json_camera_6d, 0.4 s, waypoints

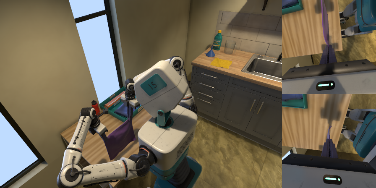R -76 166 1168, -4 86 51, 75 36 -55, 3. L -220 275 1044, 18 68 71, 75 37 -55, 3. Base. Camera 1132, -7 -78 -62
{"right": {"position": [-0.076, 0.166, 1.168], "rotation": [0.657, -0.358, 0.663, 0.752, 0.362, -0.550], "gripper": 0.003}, "left": {"position": [-0.220, 0.275, 1.044], "rotation": [0.634, -0.632, 0.447, 0.752, 0.366, -0.549], "gripper": 0.003}, "base": [0.000, 0.000, 0.000]}

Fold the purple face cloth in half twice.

{"right": {"position": [-0.077, 0.178, 1.183], "rotation": [0.655, -0.357, 0.665, 0.753, 0.371, -0.543], "gripper": 0.000}, "left": {"position": [-0.223, 0.290, 1.058], "rotation": [0.636, -0.632, 0.443, 0.753, 0.381, -0.537], "gripper": 0.000}, "base": [0.000, 0.000, 0.000]}
